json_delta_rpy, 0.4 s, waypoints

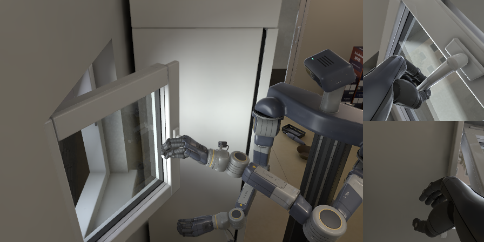R 474 -295 1024, 21 -87 -45, 96 11 24, 37, tips 15 21 124, 21 73 125, 4 73 125, -13 74 122, -28 75 109. L 572 -276 1491, 64 -65 -41, -26 32 -91, 3, tips 15 -39 123, 21 -51 125, 4 -63 124, -12 -66 121, -27 -56 109. Camera 1047 357 2081, -56 -66 -51, -76 65 0

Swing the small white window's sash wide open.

{"right": {"position": {"x": -0.7, "y": 1.2, "z": 0.0}, "rotation": {"roll": 0.1, "pitch": -0.3, "yaw": -0.1}, "grip": 0.38, "thumb": {"thumb_x": 0.0, "thumb_y": 0.1, "thumb_z": 0.0}, "index": {"index_x": -0.3, "index_y": -0.4, "index_z": -0.1}, "middle": {"middle_x": 0.0, "middle_y": 0.1, "middle_z": 0.0}, "ring": {"ring_x": 0.0, "ring_y": 0.1, "ring_z": 0.0}, "little": {"little_x": 0.1, "little_y": 0.2, "little_z": 0.0}}, "left": {"position": {"x": -3.3, "y": 83.2, "z": 5.7}, "rotation": {"roll": -0.3, "pitch": -0.8, "yaw": -11.6}, "grip": 0.00, "thumb": {"thumb_x": 4.9, "thumb_y": -33.9, "thumb_z": -19.1}, "index": {"index_x": -1.6, "index_y": 19.6, "index_z": -9.9}, "middle": {"middle_x": 0.2, "middle_y": 9.3, "middle_z": -3.9}, "ring": {"ring_x": 0.6, "ring_y": 5.0, "ring_z": -0.9}, "little": {"little_x": 0.1, "little_y": -0.1, "little_z": 0.0}}}
